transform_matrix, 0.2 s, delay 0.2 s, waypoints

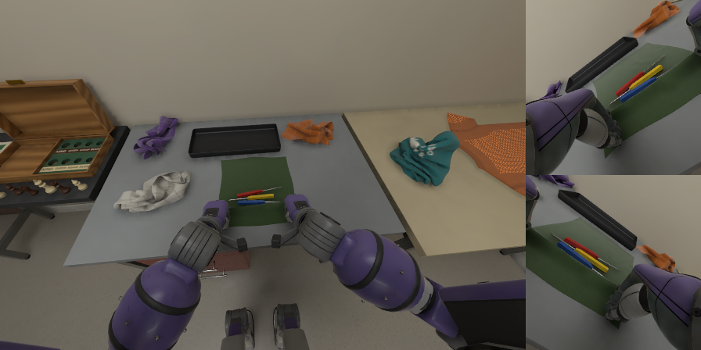R 341 -107 816, 3 0 -100, 100 0 3, 0, tips 15 41 126, 21 51 126, 4 49 126, -12 47 122. L 341 92 816, 4 -1 -100, -100 0 -4, 0, tips 14 -39 126, 21 -49 125, 4 -48 125, -13 -47 122. Base. Head -5 55. Camera 142 -6 1341, 57 -5 -82, -9 -100 0
right matrix: 0.002 0.999 0.032 0.341 1.000 -0.002 0.001 -0.107 0.001 0.032 -0.999 0.816; gripper: 0.000; thumb: 0.015 0.041 0.126; index: 0.021 0.051 0.126; middle: 0.004 0.049 0.126; ring: -0.012 0.047 0.122
left matrix: -0.005 -0.999 0.035 0.341 -1.000 0.005 -0.006 0.092 0.005 -0.035 -0.999 0.816; gripper: 0.000; thumb: 0.014 -0.039 0.126; index: 0.021 -0.049 0.125; middle: 0.004 -0.048 0.125; ring: -0.013 -0.047 0.122
base: 0.000 0.000 0.000
head: -0.086 0.958

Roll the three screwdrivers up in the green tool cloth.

right matrix: 0.003 1.000 0.031 0.342 1.000 -0.003 -0.002 -0.109 -0.002 0.031 -1.000 0.812; thumb: 0.018 0.075 0.111; index: 0.019 0.031 0.117; middle: 0.005 0.040 0.121; ring: -0.012 0.048 0.122
left matrix: -0.005 -0.999 0.035 0.341 -1.000 0.005 -0.004 0.092 0.003 -0.035 -0.999 0.814; thumb: 0.019 -0.070 0.112; index: 0.019 -0.034 0.119; middle: 0.005 -0.039 0.121; ring: -0.012 -0.047 0.122
